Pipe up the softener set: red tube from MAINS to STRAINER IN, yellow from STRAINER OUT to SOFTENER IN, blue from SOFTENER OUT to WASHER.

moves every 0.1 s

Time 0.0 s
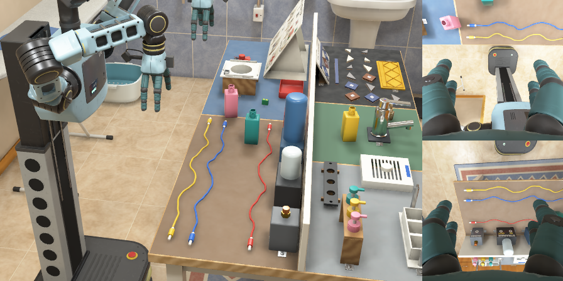C531 R461684611500600500517500599112t519434631i519566631m481566631r481434631e393644578 L492673707500600500484500401112t519566631i519434631m481434631r481566631e440637760

R499499501 L499500501
B504499500
B513495500
R500500500 L500500500 B526490501
B538486502
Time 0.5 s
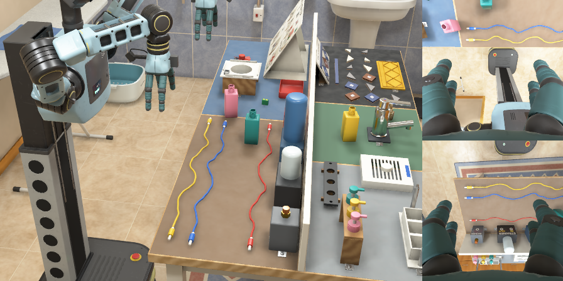C531 R466684608500600500516500599112t519434631i519566631m481566631r481434631e398644575 L497672705500600500484500401112t519566631i519434631m481434631r481566631e445637757

B546484502
B549482501
B547483501
B541485501
B530489501
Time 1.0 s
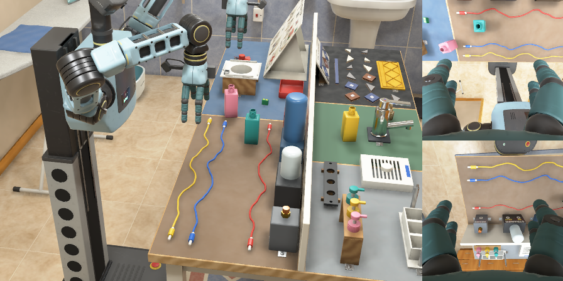C531 R491685595499600500516500599112t519434631i519566631m481566631r481434631e420644563 L521673692499600500485500401112t519566631i519434631m481434631r481566631e466637746

B517494501
hold
hold
hold
hold
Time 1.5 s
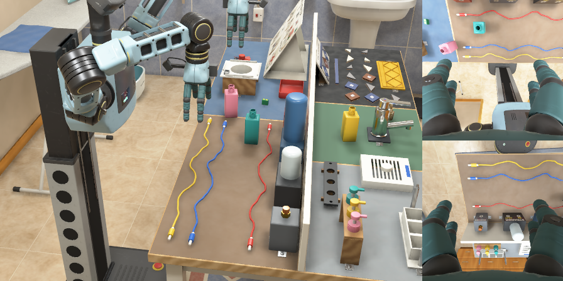C531 R490684595500600500516500599112t519434631i519566631m481566631r481434631e426643562 L520672692500600500485500401112t519566631i519434631m481434631r481566631e470638744

hold
hold
hold
hold
hold
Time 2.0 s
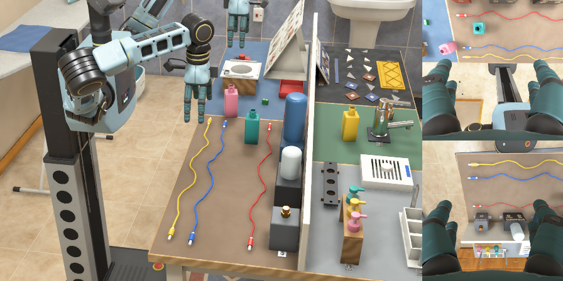C531 R491684594500600500516500599112t519434631i519566631m481566631r481434631e426643562 L521672691500600500485500401112t519566631i519434631m481434631r481566631e471638743

hold
hold
hold
hold
L502503497497499501500
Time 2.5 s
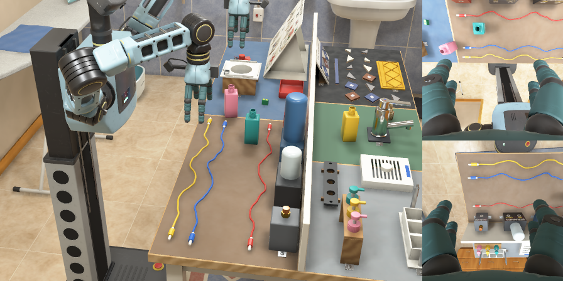C531 R491684594500600500516500599112t519434631i519566631m481566631r481434631e426643562 L521672691500600500485500401112t519566631i519434631m481434631r481566631e471638743

L502505490492498501500
L500508481486495503500e499502507
L499509470478492505500e499503510
L497508460471488507500e499505514
L496503450463483511500e500507518
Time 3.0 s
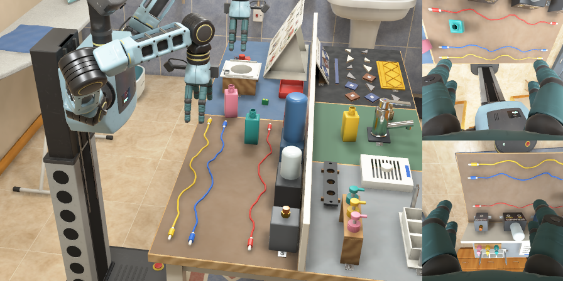C531 R491684594500600500516500599112t519434631i519566631m481566631r481434631e426643562 L520675681496597477494477403112t519566631i519434631m481434631r481566631e471639746

L495495443457478516500e501510522
L496484440451471522500e501512525
L500472441447465530500e501515528
L509459447443459538500e500518531
L521450460441453548500e500521532
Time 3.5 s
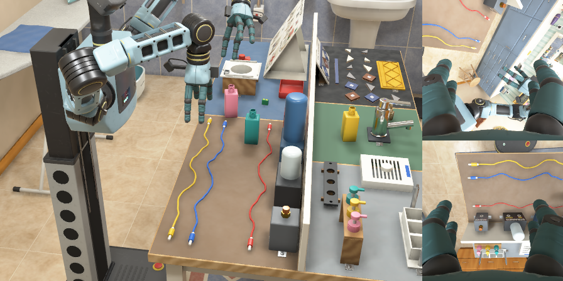C531 R491684594500600500516500599112t519434631i519566631m481566631r481434631e426643562 L519665657493560421544430443112t519566631i519434631m481434631r481566631e473644754

L538446478441448557500e498523534
L555451500441444567500e497526535
L570467523443442576500e496527535
L579494546445440584500
L580529565448439590500
